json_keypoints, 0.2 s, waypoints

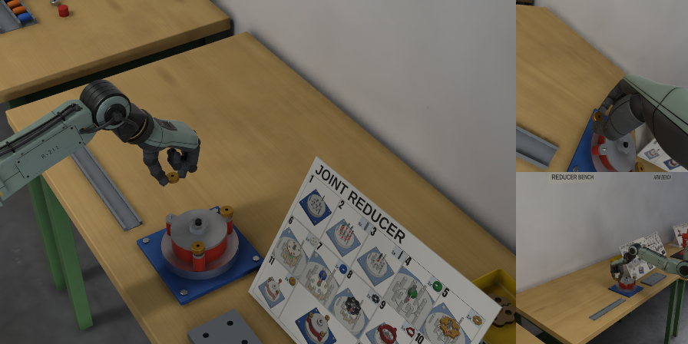R 506 295 948, 0 0 -100, 87 49 0, 10, tips 20 35 148, 21 75 150, 9 54 77, -14 51 69. Base. Camera 616 -888 1975, 4 75 -66, 100 -5 0
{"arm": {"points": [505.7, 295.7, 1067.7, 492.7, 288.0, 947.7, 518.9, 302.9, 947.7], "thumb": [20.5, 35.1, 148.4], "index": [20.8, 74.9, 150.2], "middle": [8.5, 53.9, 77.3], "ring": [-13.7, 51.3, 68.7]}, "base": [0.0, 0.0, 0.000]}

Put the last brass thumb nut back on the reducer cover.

{"arm": {"points": [505.0, 251.9, 1070.6, 495.8, 246.4, 950.7, 513.2, 256.2, 950.5], "thumb": [21.5, 48.1, 145.4], "index": [22.8, 61.9, 147.2], "middle": [8.5, 54.0, 76.4], "ring": [-13.7, 51.8, 67.2]}}
